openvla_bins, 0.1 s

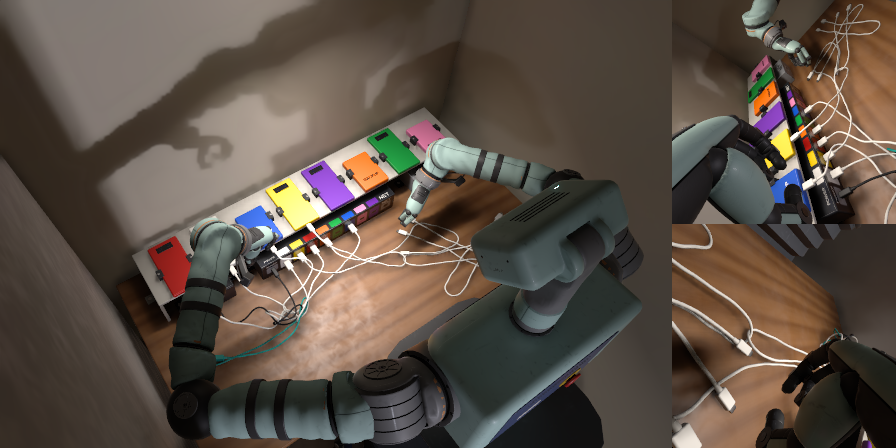R 181 -20 1447, -30 40 87, -43 75 -50, 10, tips 14 23 90, 14 56 91, 6 36 62. L -159 65 1181, -9 49 87, -66 63 -42, 9, tips 15 -24 90, 14 -55 92, 5 -36 62. Base. Camera 2074, 2 -54 -84

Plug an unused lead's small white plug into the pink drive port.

129 136 136 126 132 123 35 128 127 128 128 129 128 128 128 128 128 128 128 128 128 128 29 128 128 128 128 128 128 128 128 128 128 128 128
